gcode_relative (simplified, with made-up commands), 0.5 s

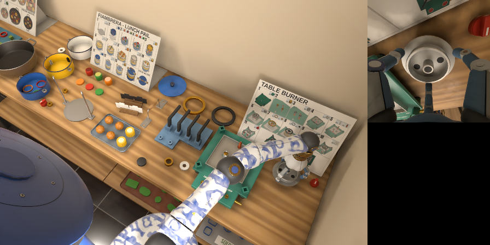R 645 -267 909, 0 1 -100, -79 -61 -1, 108, tips 0 -62 147, 54 31 147, -54 31 146. Base. Camera -85 -157 2079, 50 29 -81, 50 -86 1

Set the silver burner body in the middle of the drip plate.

G91 G1 X0.0 Y0.0 Z0.0 A0.0 B0.0 C0.0 S79.2
M100 (thumb) 0.0 13.9 0.2
M100 (index) -13.3 -7.3 0.0
M100 (middle) 13.6 -7.5 -0.7
